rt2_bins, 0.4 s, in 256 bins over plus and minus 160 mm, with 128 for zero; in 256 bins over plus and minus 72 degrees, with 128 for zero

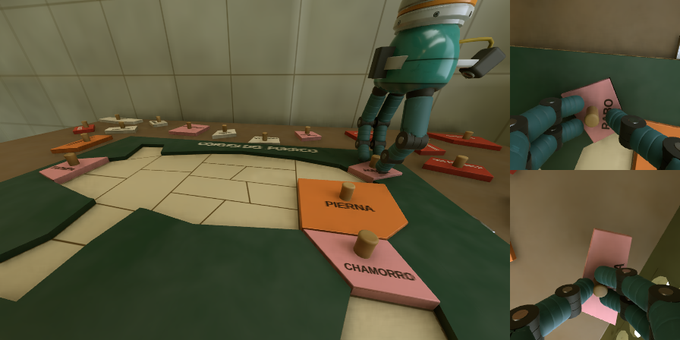R 330 -476 78, 0 0 -100, 29 -96 0, 2, tips 0 -9 145, 12 8 147, -12 11 147. L 422 -182 33, 0 0 -100, -99 15 0, 19, tips 0 18 145, 12 -18 146, -12 -17 146. Base. Head 0 28. Camera 193 0 133, 88 0 -47, 0 -100 0

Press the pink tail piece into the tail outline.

0 130 136 129 128 128 124 255 128 128 128 128 128 128 128 128 128 128 128 128 128 128 128 213 128 128 128 128 129 128 128 128 128 128 128 128 128 128
